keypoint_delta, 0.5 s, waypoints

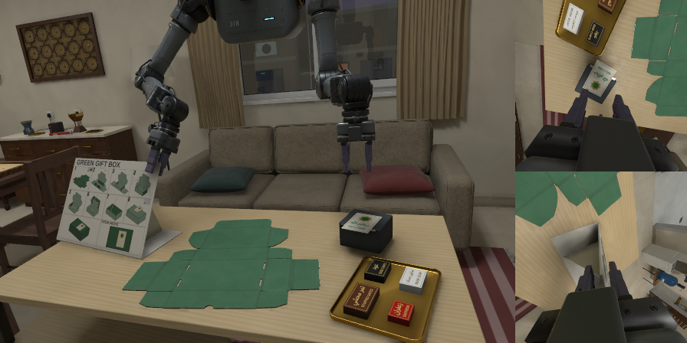R -362 304 1137, -39 85 -35, -42 -50 -76, 30. L 240 303 963, -1 100 -9, -95 2 30, 47. Base. Camera 545, -3 29 96, 99 10 0

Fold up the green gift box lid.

R598494469497491485517522532 L419546530543495461453496490 B500500500
